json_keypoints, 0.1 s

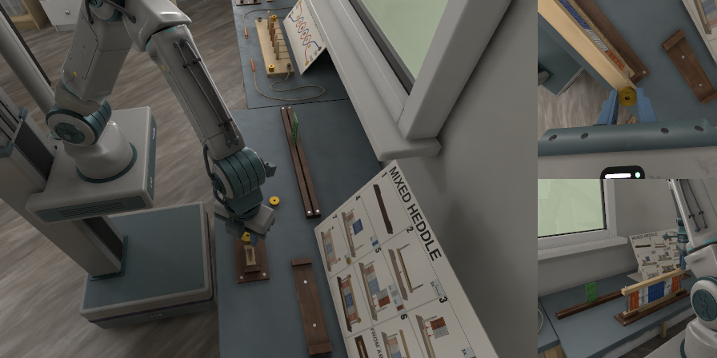R 415 -341 154, 0 1 -100, 79 -61 -1, 25. Camera 409 -678 790, 10 60 -79, 98 -18 -1
{"arm": {"points": [415.2, -341.5, 274.4, 397.1, -326.8, 154.5, 432.5, -354.4, 154.2]}}

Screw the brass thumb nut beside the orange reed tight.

{"arm": {"points": [416.3, -339.4, 274.2, 411.1, -328.9, 154.3, 418.8, -347.7, 154.1]}}
